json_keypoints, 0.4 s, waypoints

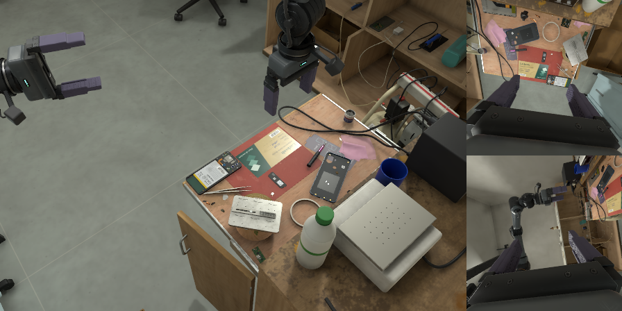R 499 -154 1206, 0 100 0, 0 0 -100, 94. L 575 232 1082, 0 0 -100, 40 -92 0, 94. Camera 1137 -42 1696, -58 15 -80, 27 96 -1
{"right": {"points": [498.7, -273.6, 1206.0, 498.6, -153.6, 1263.0, 499.0, -153.6, 1149.0]}, "left": {"points": [575.1, 231.6, 1202.5, 597.8, 179.2, 1082.5, 552.6, 283.9, 1082.4]}}

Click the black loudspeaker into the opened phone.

{"right": {"points": [498.9, -273.5, 1111.6, 498.9, -153.5, 1168.5, 499.3, -153.6, 1054.5]}, "left": {"points": [575.2, 231.4, 1108.3, 598.0, 179.1, 988.3, 552.8, 283.7, 988.2]}}
